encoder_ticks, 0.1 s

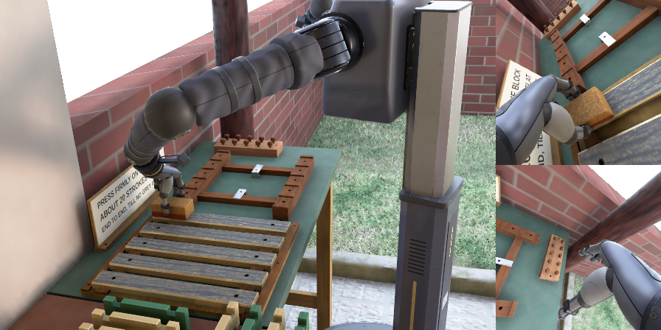R joints 44 70 -36 144 56 -91 61, 411 -252 283, 0 0 -100, 100 0 0, 96, tips 15 -12 123, 21 106 124, 4 106 125, -13 107 122, -28 104 102. L joints 67 63 -100 92 116 -37 -67, 475 272 43, 0 0 -100, -28 96 0, 48, tips 13 -15 124, 24 -77 125, 6 -77 125, -10 -43 56, -22 -42 51. Torso joints 775. Base. Camera -424 1211 691, 52 -76 -39, -83 -55 -5
2552,2839,1640,3683,2684,1012,2745,96,15,-12,123,21,106,124,4,106,125,-13,107,122,-28,104,102,2814,2761,906,3096,3372,1629,1285,48,13,-15,124,24,-77,125,6,-77,125,-10,-43,56,-22,-42,51,775,0,0,2048

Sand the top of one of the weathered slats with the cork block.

2556,2834,1639,3678,2685,1008,2742,96,15,-12,123,21,106,124,4,106,125,-13,107,122,-28,104,102,2815,2851,814,3305,3193,1745,1450,33,19,-58,109,22,-55,120,6,-55,118,-10,-43,56,-21,-42,51,773,0,0,2048
